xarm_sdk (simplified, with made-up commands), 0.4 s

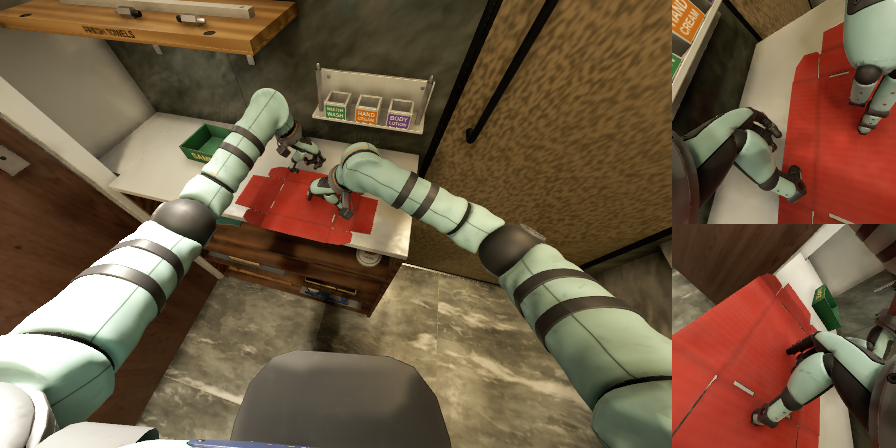R 541 62 810, 12 -6 -99, 39 92 -1, 60, tips 13 -10 102, 13 89 104, 5 37 63. L 647 124 824, -13 19 -97, -53 82 23, 30, tips 13 -9 91, 13 -67 91, 5 -37 63. Base. Camera 176 5 1283, 54 4 -84, 6 -100 -1
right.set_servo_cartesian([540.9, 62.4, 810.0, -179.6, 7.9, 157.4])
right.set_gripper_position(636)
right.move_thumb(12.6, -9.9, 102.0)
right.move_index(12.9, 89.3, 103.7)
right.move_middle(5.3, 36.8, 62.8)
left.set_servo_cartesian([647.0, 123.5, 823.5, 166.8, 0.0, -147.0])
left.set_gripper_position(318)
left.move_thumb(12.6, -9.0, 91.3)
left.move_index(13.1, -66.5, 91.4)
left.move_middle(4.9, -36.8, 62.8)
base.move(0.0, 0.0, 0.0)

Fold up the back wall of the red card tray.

right.set_servo_cartesian([541.8, 61.2, 799.4, -178.5, 7.8, 157.5])
right.set_gripper_position(479)
right.move_thumb(13.9, -5.6, 102.4)
right.move_index(14.3, 78.4, 106.7)
right.move_middle(5.4, 36.9, 62.8)
left.set_servo_cartesian([655.9, 137.5, 805.5, 166.8, -0.1, -147.2])
left.set_gripper_position(332)
left.move_thumb(12.1, -9.3, 90.9)
left.move_index(12.7, -68.4, 91.6)
left.move_middle(4.9, -36.8, 62.9)
base.move(0.1, -0.1, 0.0)
